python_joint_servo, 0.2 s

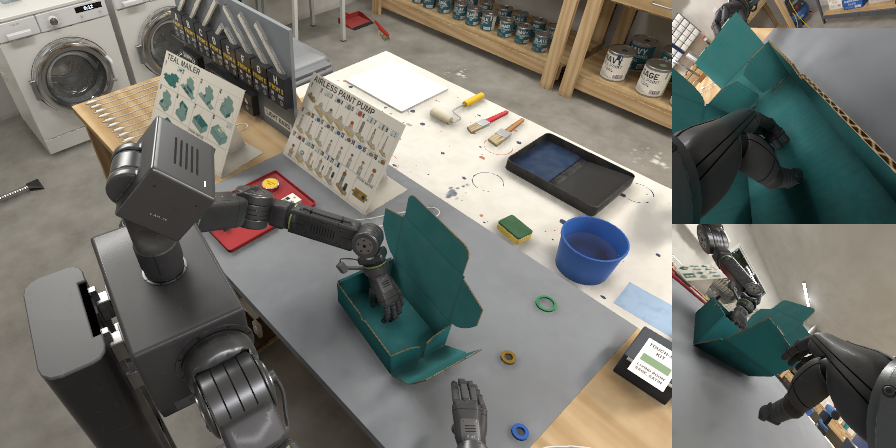R joints 2 56 -20 87 152 -47 -111, 481 -275 82, 46 58 -68, 33 60 73, 66, tips 13 0 104, 18 78 105, 4 78 105, -10 78 103, -23 77 91. L joints 53 26 -72 80 78 -61 -42, 504 39 17, -1 11 -99, -7 99 11, 37, tips 13 -15 104, 18 -64 105, 3 -64 105, -10 -64 102, -23 -66 92. Torso joints 788. Base. Camera 9 -597 1089, 36 63 -69, 86 -51 0
right.servo_j([0.042, 0.971, -0.349, 1.510, 2.660, -0.824, -1.944])
right.gripper.move(0.066)
right.move_thumb(0.013, 0.000, 0.104)
right.move_index(0.018, 0.078, 0.105)
right.move_middle(0.004, 0.078, 0.105)
right.move_ring(-0.010, 0.078, 0.103)
right.move_little(-0.023, 0.077, 0.091)
left.servo_j([0.933, 0.458, -1.250, 1.393, 1.366, -1.061, -0.738])
left.gripper.move(0.037)
left.move_thumb(0.013, -0.015, 0.104)
left.move_index(0.018, -0.064, 0.105)
left.move_middle(0.003, -0.064, 0.105)
left.move_ring(-0.010, -0.064, 0.102)
left.move_little(-0.023, -0.066, 0.092)
torso.move(0.788)
base.move(0.000, 0.000, 0.000)

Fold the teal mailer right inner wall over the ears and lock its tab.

right.servo_j([0.063, 0.962, -0.360, 1.490, 2.652, -0.831, -1.938])
right.move_ring(-0.010, 0.079, 0.103)
right.move_little(-0.023, 0.079, 0.090)
left.servo_j([0.928, 0.441, -1.268, 1.361, 1.346, -1.059, -0.739])
left.gripper.move(0.047)
left.move_thumb(0.013, -0.014, 0.104)
left.move_index(0.019, -0.083, 0.104)
left.move_middle(0.003, -0.065, 0.106)
left.move_ring(-0.010, -0.063, 0.102)
left.move_little(-0.023, -0.065, 0.092)
torso.move(0.787)
